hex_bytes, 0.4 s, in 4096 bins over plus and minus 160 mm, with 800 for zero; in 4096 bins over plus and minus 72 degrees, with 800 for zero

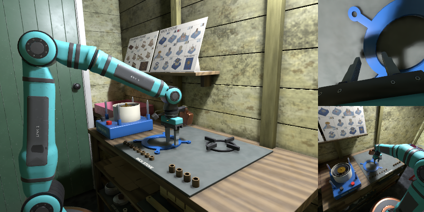R 50 350 946, 0 100 0, -59 0 81, 52. Camera 391, -1 18 98, 100 4 0

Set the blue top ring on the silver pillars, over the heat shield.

8027F68CC800800800876
